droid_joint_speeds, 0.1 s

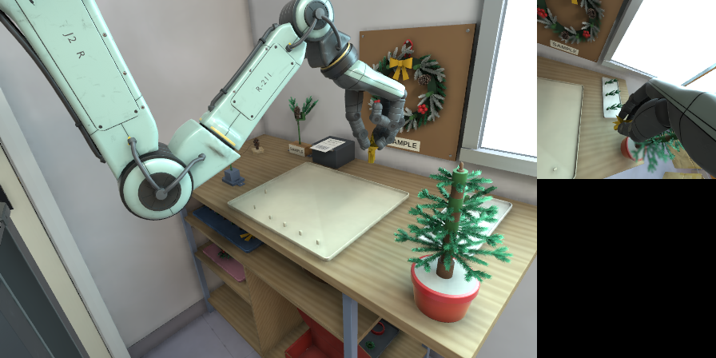R joints 5 3 126 -10 -94 15, 550 -63 281, 1 1 -100, 91 -41 0, 5, tips 20 44 149, 30 69 150, 8 69 150, -13 51 67. Torso joints 833. Camera 73 -480 521, 44 78 -44, 84 -54 -12

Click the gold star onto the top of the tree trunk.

[0.58, 0.28, 0.06, 0.14, -0.29, -0.22, 1.00, 0.000, 0.000, 0.000, 0.000, 0.000, 0.000, 0.000, 0.000, 0.000, 0.000, 0.000, 0.000, 0.000]
